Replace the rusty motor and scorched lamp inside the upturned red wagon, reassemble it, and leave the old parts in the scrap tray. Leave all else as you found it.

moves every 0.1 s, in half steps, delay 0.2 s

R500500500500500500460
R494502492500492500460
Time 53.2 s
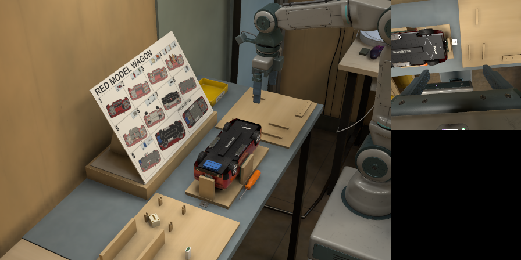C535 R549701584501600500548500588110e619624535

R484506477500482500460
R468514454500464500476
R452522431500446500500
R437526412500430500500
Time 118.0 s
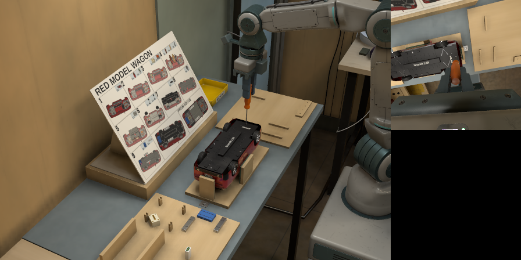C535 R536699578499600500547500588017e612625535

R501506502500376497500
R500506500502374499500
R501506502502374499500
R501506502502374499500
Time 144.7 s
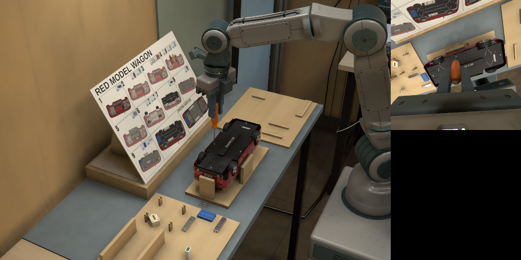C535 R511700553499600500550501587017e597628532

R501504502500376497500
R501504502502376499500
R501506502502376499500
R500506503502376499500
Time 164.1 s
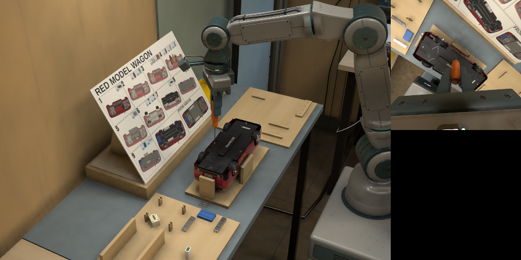C535 R511698553500600500486500599017e597628534

R499500498498624501500
R499500498498624501500
R499500498497622500500
R498500501497622500500e494502487
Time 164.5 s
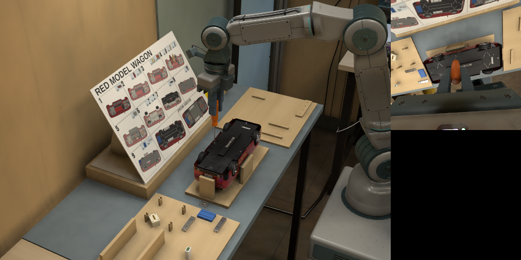C535 R511698553500600500569500572017e597628533

R497500500500622500500
R499500498500622500500
R500500503498624501500
R500500503498624501500
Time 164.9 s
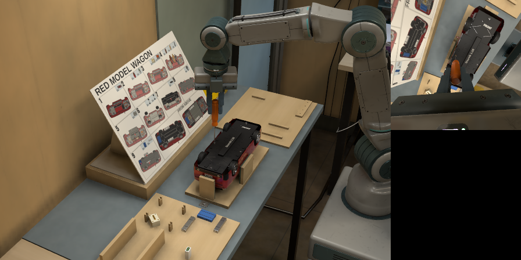C535 R511698552500600500598500480017e596628530

R498500501500622500500
R498502501500614500500
R500506503500574500500
R501510502500520500500
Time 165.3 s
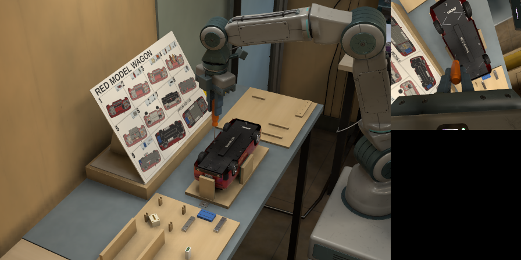C535 R511698553500600500546500411017e595628529

R500508500500454500500
R502504499500404500500
R502504499500382500500
R500504497502376499500
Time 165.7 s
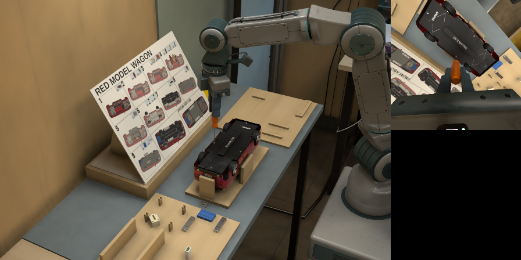C535 R511699553500600500539500408017e595628529

R500504497502374499500
R502504499502374499500
R502502499499376498500
R503502500500376497500
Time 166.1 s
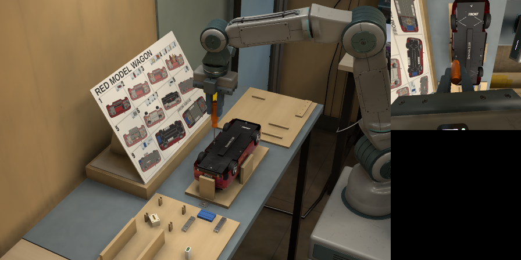C535 R511699553500600501598501481017e596628531

R503504500502376499500
R503504500500374500500
R503504500502374499500
R503504500502376499500
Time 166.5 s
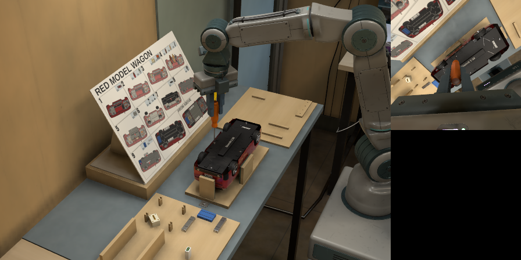C535 R511699553499600500576500565017e597628533

R501504502502376499500
R501504502500374497500
R501504502502374499500
R501504502502376499500
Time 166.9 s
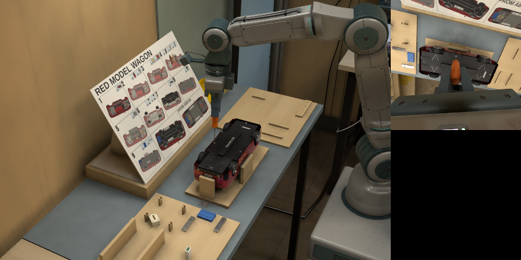C535 R512699553499600500508500600017e597628534

R498504501502376499500
R498504501502374499500
R498504501502374499500e496500498
R498504501502376499500
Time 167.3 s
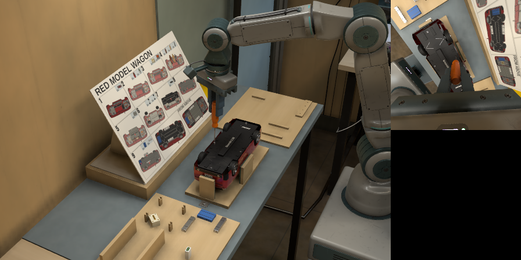C535 R511699553500600500420500560017e597628536

R497504500502376499500
R498504501502374499500
R500504500502374499500
R499504498502384499500
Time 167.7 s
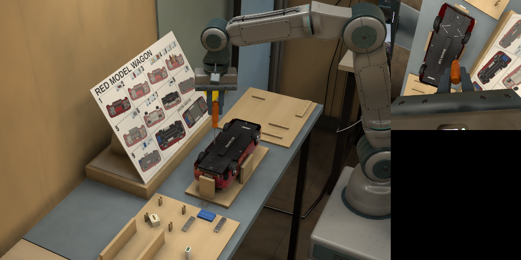C535 R511699554500600500403500474017e597628536

R500504500500426500500
R500504500500470500500
hold
hold
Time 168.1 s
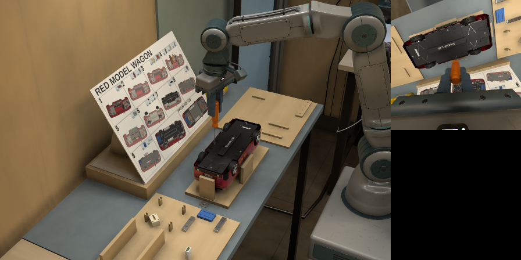C535 R511699554499600500439500421017e597628537

R500494497499516498500
R501488494499540498500
R497490487498574501500
R498494481498600501500
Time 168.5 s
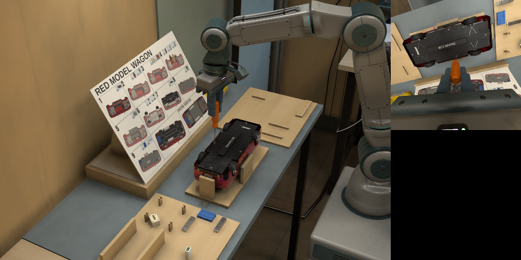C535 R511698553500600500437500423017e597628537

R500498477500612500500
R500500477500616500500
R498500476498616501500
R498500478497616500500
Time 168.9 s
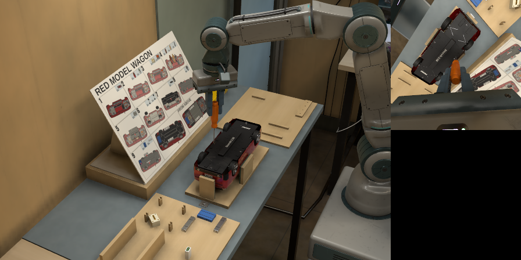C535 R510697549500600500401500488017e597628535

R498500478497616500500
R497500477499616498500
R497500477500616500500
R497500477500614500500
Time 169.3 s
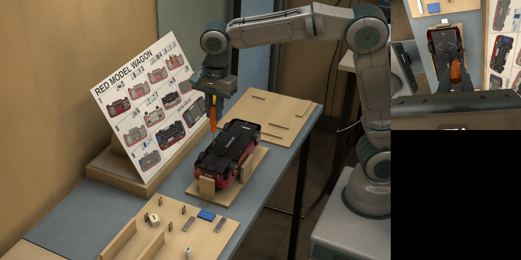C535 R510697544500600500426500567017e597628533

R498500478498614501500
R498500478498616501500
R498500478497616500500
R497498477497616500500e497502484
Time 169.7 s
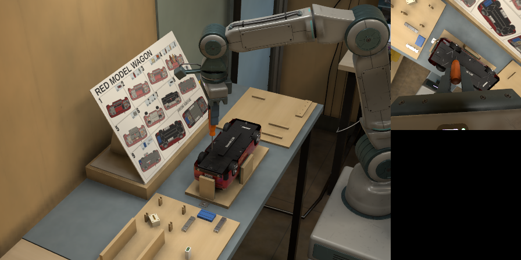C535 R509697540500600500489500599017e597628532

R497498477498616501500
R498500476500616500500
R498500478498616501500
R496500480498616501500
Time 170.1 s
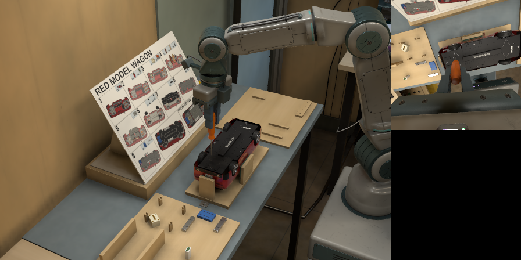C535 R509697535500600500575500566017e596628528

R498500478497616500500
R498500478497616500500
R498500478498616501500
R498500478500614500500
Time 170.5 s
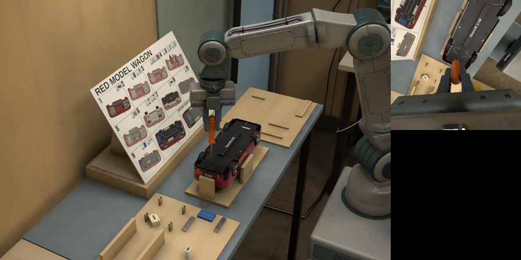C535 R508697530500600499599500487017e596628527

R498502481500604500500
R498506488500588500500
R499504496500554500500
hold
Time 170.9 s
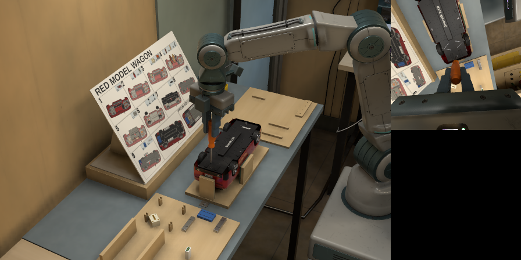C535 R508697526500600500561500421017e596628524

R500500500
hold
hold
R500502500
R502506499497500500500
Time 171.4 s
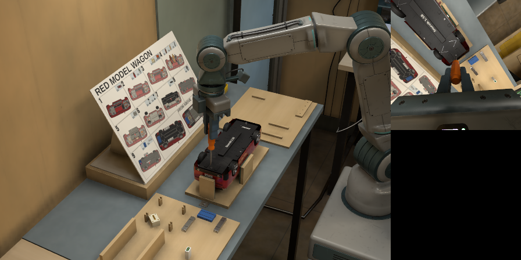C535 R508698525500600500548500412017e595629524

R502508499
R500508500
R500508500
R500506500
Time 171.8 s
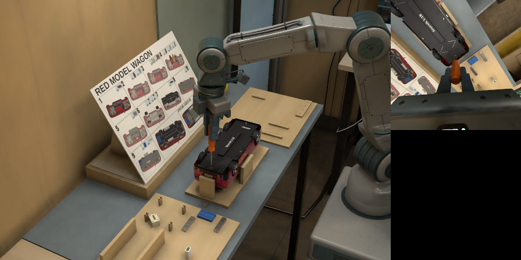C535 R508699525500600499548499412017e595629524

R500506500
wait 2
R500502500
R500498500
R501492502
R501490502
R500492500
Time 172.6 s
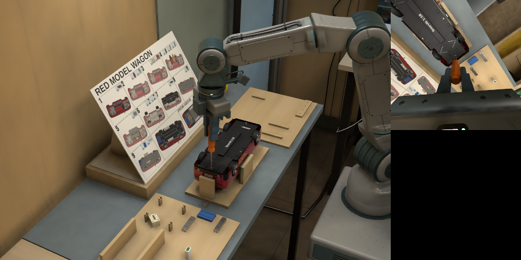C535 R508699525500600499548499412017e595629524

hold
hold
hold
R501502502503500500500
R500504503
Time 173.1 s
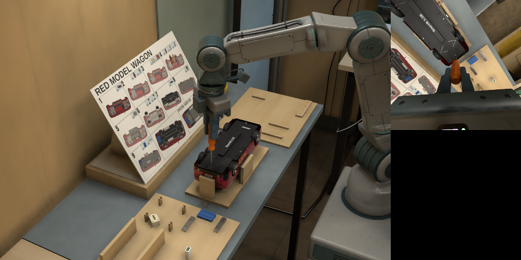C535 R508698525500600499548499412017e596628524

R500506500
R500508500
R500508500
R500508500
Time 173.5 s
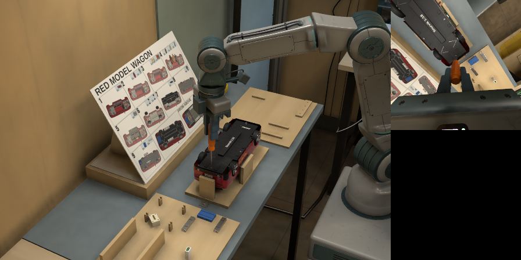C535 R508699525500600500548500412017e595629524

hold
hold
R500506500
R500506500500492500500
R500506500500450500500
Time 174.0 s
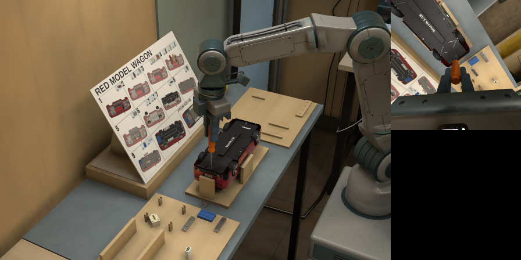C535 R508700525500600500548500412017e595629524

R500506500502406499500
R500506500502382499500
R500506500502376499500
R502506499502376499500
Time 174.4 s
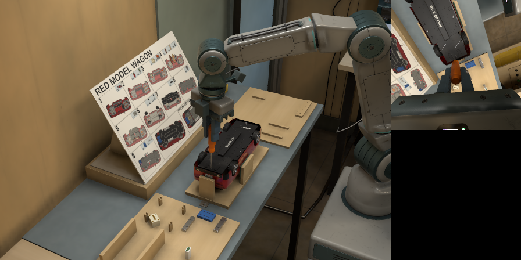C535 R508700525500600500581500442017e595628525

R502506499502376499500e500500500
R502506499502376499500
R500506500502376499500
R501506502502376499500
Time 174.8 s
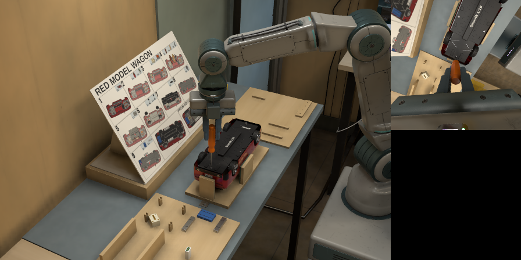C535 R508700525500600500596500527017e596628526

R501506502500376500500
R501506502502376499500
R501506502502376499500
R500506503502376499500
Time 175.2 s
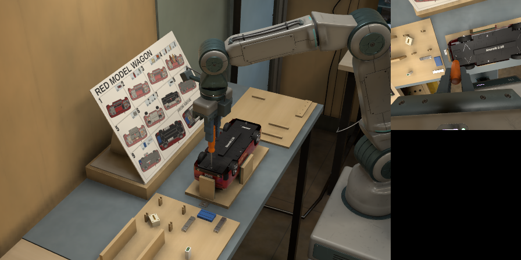C535 R509700525500600500549500587017e596628528

R500506503502374499500
R498506501502374499500
R498506501502376499500
R498508501502376499500
